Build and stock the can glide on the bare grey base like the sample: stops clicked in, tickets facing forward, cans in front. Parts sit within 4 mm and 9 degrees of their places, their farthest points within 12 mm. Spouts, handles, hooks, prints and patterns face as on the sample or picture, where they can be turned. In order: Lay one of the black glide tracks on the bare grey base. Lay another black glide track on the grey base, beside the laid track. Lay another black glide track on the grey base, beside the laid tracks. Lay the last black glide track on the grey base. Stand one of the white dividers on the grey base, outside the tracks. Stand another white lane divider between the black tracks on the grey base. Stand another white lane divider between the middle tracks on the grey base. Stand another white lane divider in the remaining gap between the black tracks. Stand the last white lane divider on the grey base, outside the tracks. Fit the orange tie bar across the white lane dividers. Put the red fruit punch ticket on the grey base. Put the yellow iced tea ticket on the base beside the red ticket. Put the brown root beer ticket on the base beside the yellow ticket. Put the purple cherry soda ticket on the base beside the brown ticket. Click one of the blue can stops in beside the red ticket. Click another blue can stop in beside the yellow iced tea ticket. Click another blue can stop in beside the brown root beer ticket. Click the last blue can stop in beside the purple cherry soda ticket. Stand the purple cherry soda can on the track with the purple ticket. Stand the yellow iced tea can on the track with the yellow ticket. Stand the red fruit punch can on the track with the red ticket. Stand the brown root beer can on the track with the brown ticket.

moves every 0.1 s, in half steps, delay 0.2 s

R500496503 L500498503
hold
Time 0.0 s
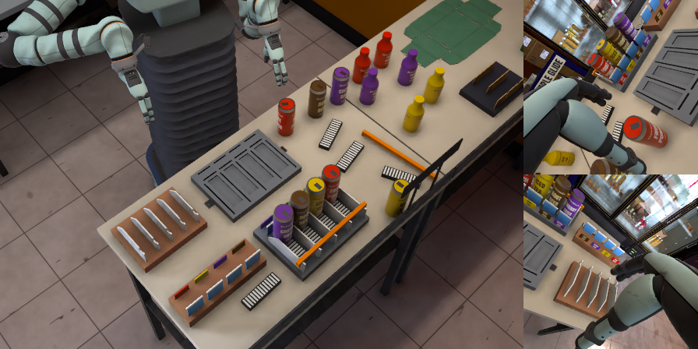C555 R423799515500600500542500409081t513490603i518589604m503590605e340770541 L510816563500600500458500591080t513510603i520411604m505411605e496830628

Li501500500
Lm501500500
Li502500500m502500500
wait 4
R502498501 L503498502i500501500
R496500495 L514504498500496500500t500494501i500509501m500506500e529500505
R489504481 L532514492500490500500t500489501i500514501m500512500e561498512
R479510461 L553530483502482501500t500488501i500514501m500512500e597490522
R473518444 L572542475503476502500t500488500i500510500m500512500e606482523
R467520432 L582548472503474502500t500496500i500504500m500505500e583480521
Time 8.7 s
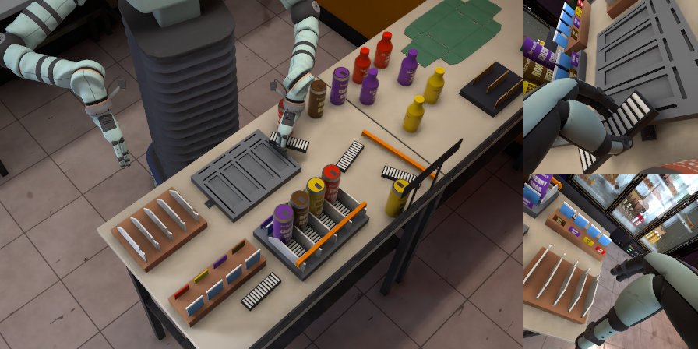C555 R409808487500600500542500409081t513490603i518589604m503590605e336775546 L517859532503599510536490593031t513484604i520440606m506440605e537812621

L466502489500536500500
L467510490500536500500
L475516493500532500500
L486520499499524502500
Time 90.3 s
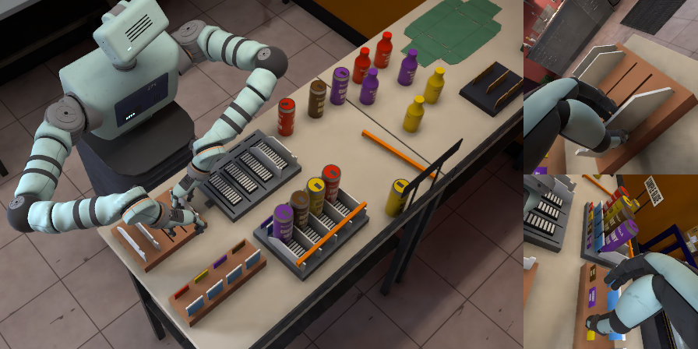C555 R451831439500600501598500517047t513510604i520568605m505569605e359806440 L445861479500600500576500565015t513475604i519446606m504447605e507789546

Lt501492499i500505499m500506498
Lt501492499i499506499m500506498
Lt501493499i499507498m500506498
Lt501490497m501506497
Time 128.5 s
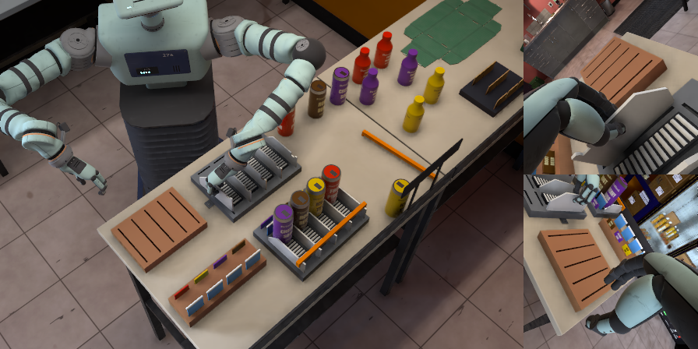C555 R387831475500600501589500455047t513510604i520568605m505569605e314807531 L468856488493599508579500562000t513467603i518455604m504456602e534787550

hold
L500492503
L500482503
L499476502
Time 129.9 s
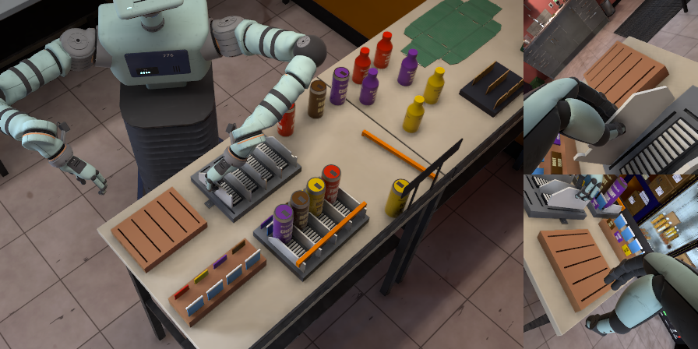C555 R387831475500600500589500455047t513510604i520568605m505569605e314806531 L468852488493599508579500562000t513467603i518454604m504456603e534785552

L506504499492508491500
L504506501495506494500
L502508501497502498500
L500508503
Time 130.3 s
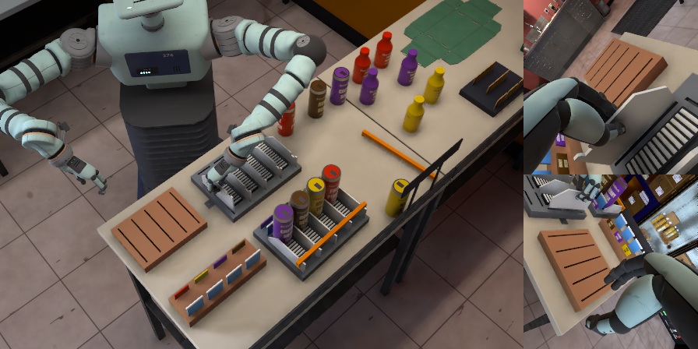C555 R387831475500600500589500455047t513510604i520568605m505569605e314806531 L469853487499600502582500558000t513467603i518454604m504456603e534785552

L499506504
L498506506503500502500
L498506506506500505500
L498508506511500509500
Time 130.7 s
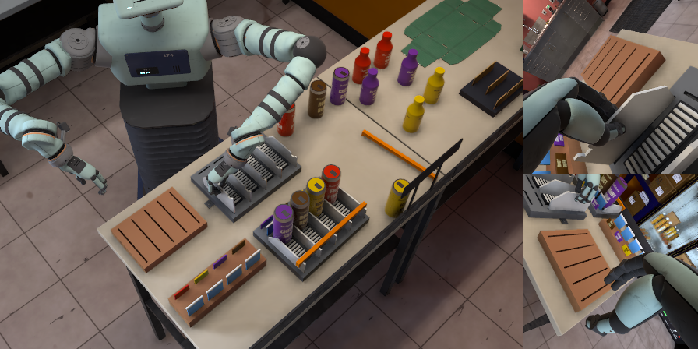C555 R387831475500600500589500455047t513510604i520568605m505569605e314806531 L470855487501600500582499557000t513467603i518454604m504456603e534785551

L498510506511500511500
L496510505510500510500
L496510505
L498510506503500502500e493506490
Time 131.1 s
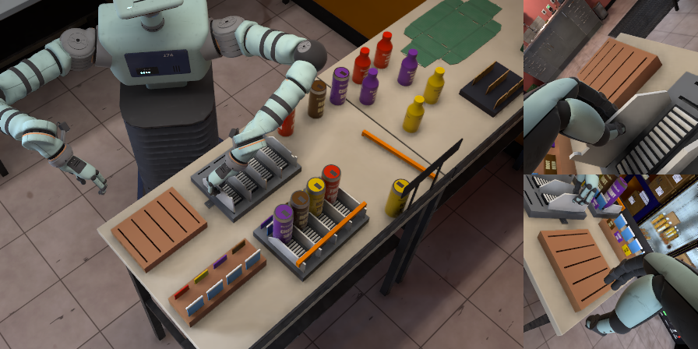C555 R387831475500600500589500455047t513510604i520568605m505569605e314806531 L469857488495600507582501557000t513467603i518454604m504456602e535789550

L499510504
L498512503
L500514503
L500514503
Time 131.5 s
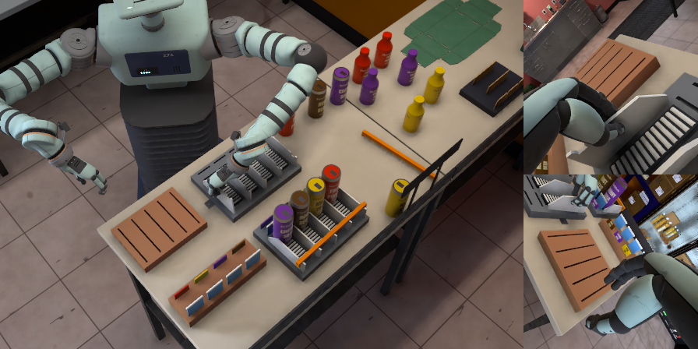C555 R388831475500600500589500455047t513510604i520568605m505569605e314806531 L469859488492599510582501557000t513467603i518454604m504456602e535790550

L498512503498500499500
L498510503
hold
L499508504501500498500
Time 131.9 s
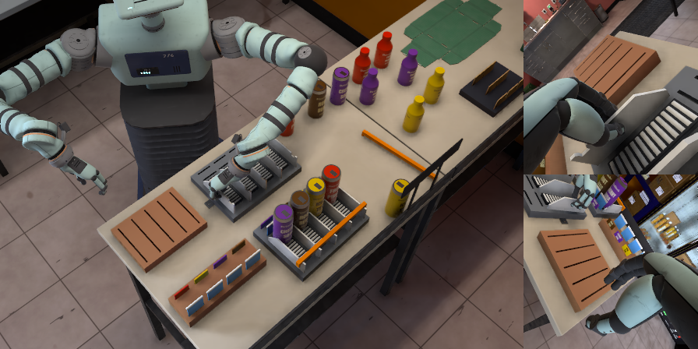C555 R388831475500600500589500455047t513510604i520568605m505569605e314806531 L470861487492599509582501557000t513467603i518455604m504456602e535791549

hold
hold
Lt500490496i500504498m500504498
Lt500497499i500501500m500501500
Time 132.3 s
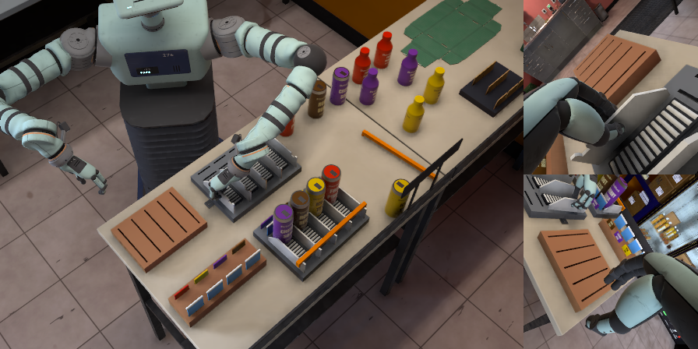C555 R387831475500600500589500455047t513510604i520568605m505569605e314806531 L470861487493599509582501557000t513467603i518455604m504456602e534791549

Lt500501500i500499500m500499500
Lt500501500i500498500m500498500
Lt500502500i500498500m500498500
L499502504t500502500i500497500m500497500
Lt500502500
Lt500503500i500498500m500498501
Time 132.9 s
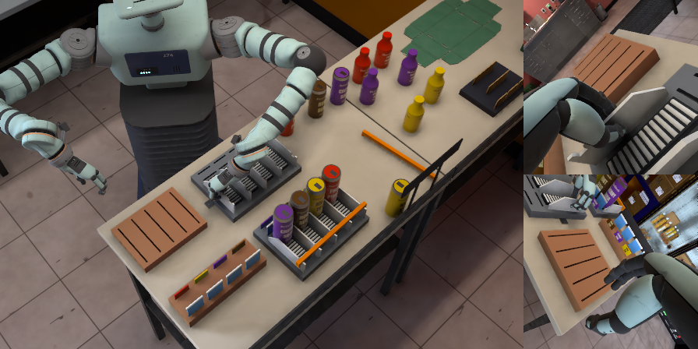C555 R387831475500600500589500455047t513510604i520568605m505569605e314806531 L469862487493599509582500557003t513469604i519453604m504454602e534791549

Li501497501m501497502
Lt500503501i501497501m501496503
Lm501496502
Li501498500
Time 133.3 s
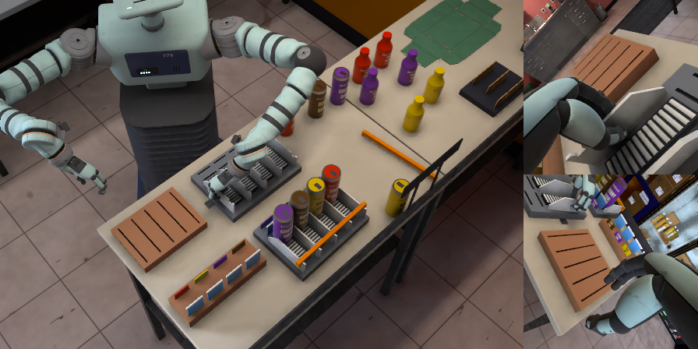C555 R387831475500600500589500455047t513510604i520568605m505569605e314806531 L469863487493599509582500557007t513471604i519451604m504452602e534791549

Lt500501500
L499494502t500503500i500497500m500496500
L499480502t500505500i500495500m500495500
L500460503500498500500
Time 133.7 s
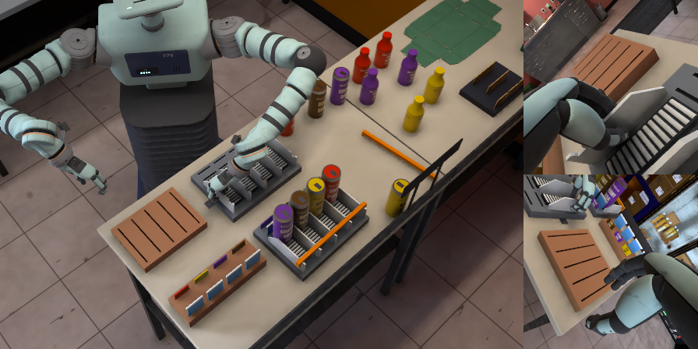C555 R387831475500600500589500455047t513510604i520568605m505569605e314806531 L469863487493599509582500557014t513474604i520447605m505448605e534791549

L503438502500488500500
L504424501498478499500
L510418497498470499500e495448526
L518418493500466500500e494448528
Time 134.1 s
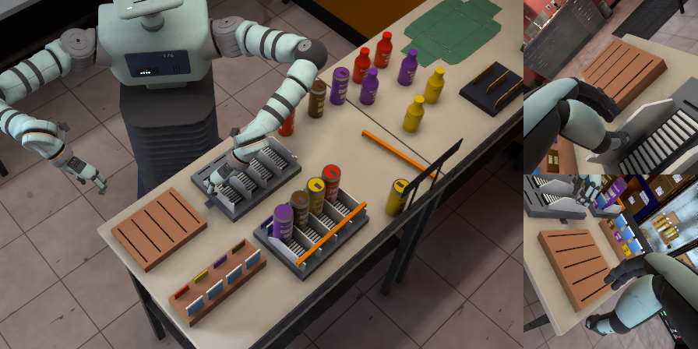C555 R387831475500600500589500455047t513510604i520568605m505569605e314806531 L470853487493599508579500562023t512478605i520443605m505443605e535787551

L527420491500464500500e495456529
L534426488498464499500e495462529
L544428486498464499500e498468529
L554428486498464499500e499474527
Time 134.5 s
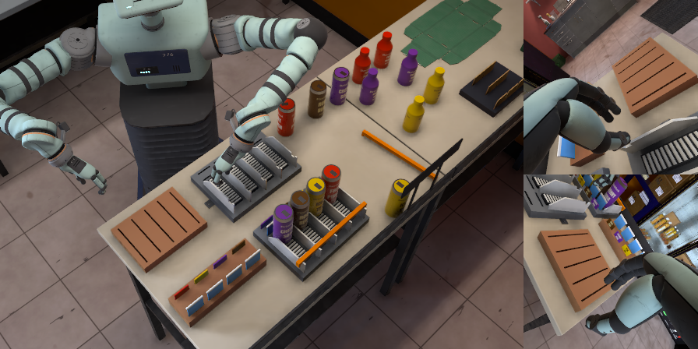C555 R387831475500600500589500455047t513510604i520568605m505569605e314806531 L474835485491599506560501580023t512479604i520442605m505443605e534776558

L561434489500464497500e503482525
L566440490501464498500e509496522
L570444491500464497500
L575452494500464497500e512504517
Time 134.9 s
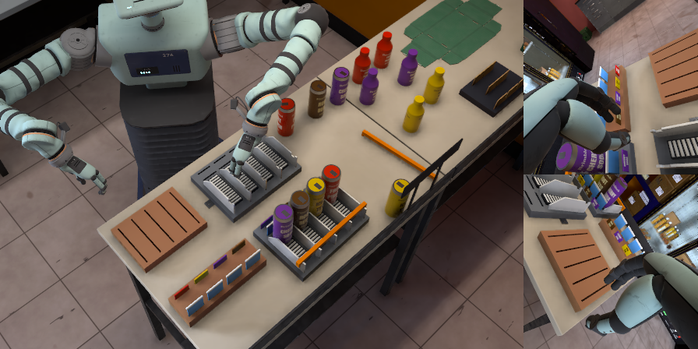C555 R387831475500600500589500455047t513510604i520568605m505569605e314806531 L487821482491600503535501594023t512479604i520442605m505443605e535770566

L578458497498464499500e515508517
L580464501500464497500
L580468504500464497500
L579472505501464498500e511510511
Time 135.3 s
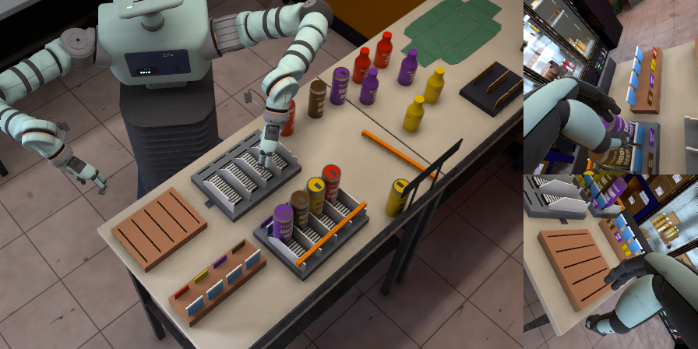C555 R387831475500600500589500455047t513510604i520568605m505569605e314806531 L504811480491600500508501600023t512479604i520442605m505443605e538771571

L580478508501464498500e510510510
L580484511500464497500
L577486514500464497500
L576486516501464498500e509512505
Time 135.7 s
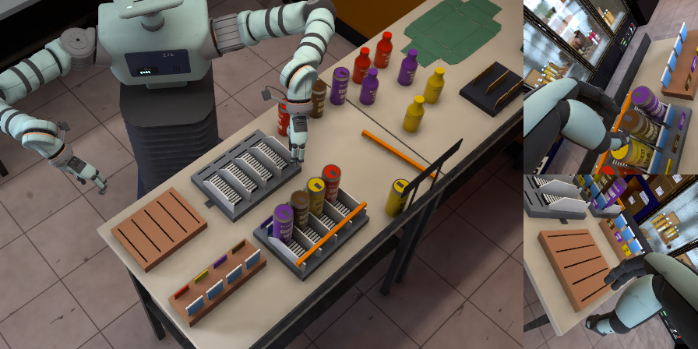C555 R388831475500600500589500455047t513510604i520568605m505569605e314806531 L522806481492600498480500598023t512479604i520442605m505443605e541773575

L575490517502464497500e508510503
L572494518501466496500e504504505
L562496515500470497500
L556498515501472498500
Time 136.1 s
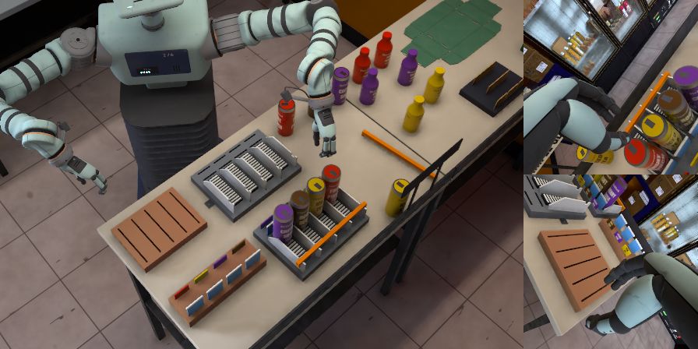C555 R388831475500600500589500455047t513510604i520568605m505569605e314806531 L538804483494600497457500590023t512479604i520442605m505443605e544775578

L558498517501472498500
L562498518501470498500
L567500521501468498500
L571504522500466497500
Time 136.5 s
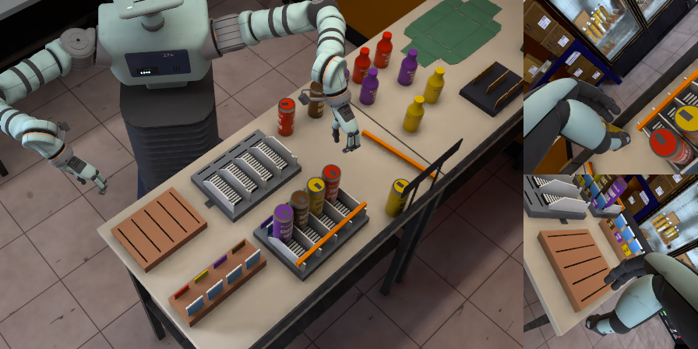C555 R388831475500600500589500455047t513510604i520568605m505569605e314806531 L553804487495600496435500576023t512479604i520442605m505443605e545776580

L573506523500464497500
L572508525501462498500
L570510526501462498500
L569514528501464498500
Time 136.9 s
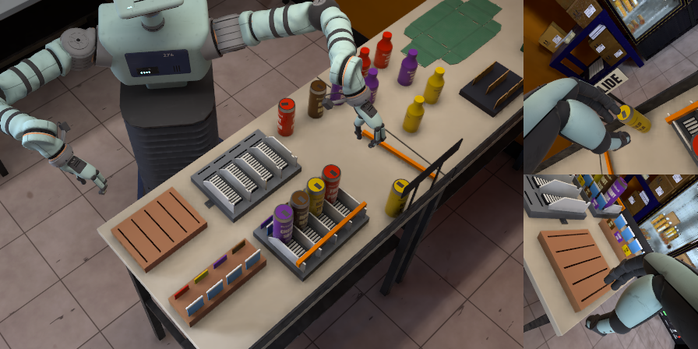C555 R388831475500600500589500455047t513510604i520568605m505569605e314806531 L570806491497600496417500557023t512479604i520442605m505443605e545778580

L566516528501464498500
L565520530501464498500e501514486
L561524532501464498500
L559530535501464498500
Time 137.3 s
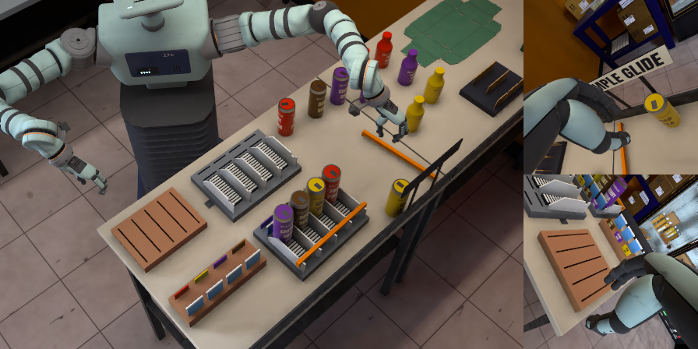C555 R388831475500600500589500455047t513510604i520568605m505569605e314806531 L585810497498600496405500531023t512479604i520442605m505443605e546779579

L555534537501464498500
L549538538501464498500
L544544539503464500500
L538548539503464500500
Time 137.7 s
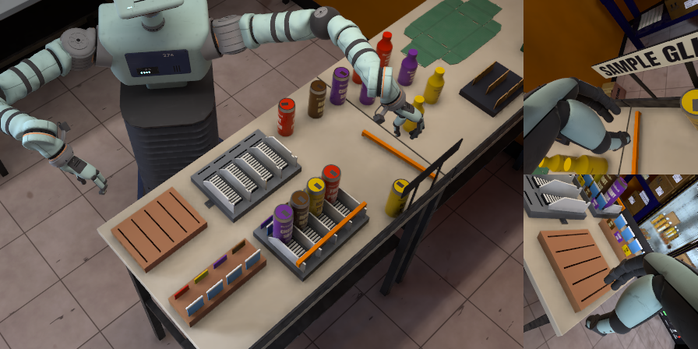C555 R388831475500600500589500455047t513510604i520568605m505569605e314806531 L599818504499600497400499503023t512479604i520442605m505443605e546782577

L532554540501464498500
L530558540501464498500e507528485
L522562540500464500500e508530483
L516566538500464500500e505528481
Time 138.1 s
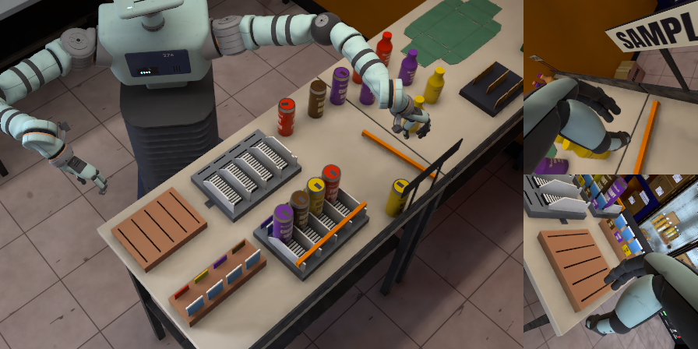C555 R388831475500600500589500455047t513510604i520568605m505569605e314806531 L608830512500600498403500476023t512479604i520442605m505443605e547785574

L510568533502464501500
L506568528502464501500
L503568522501466498500
L499564517500468500500
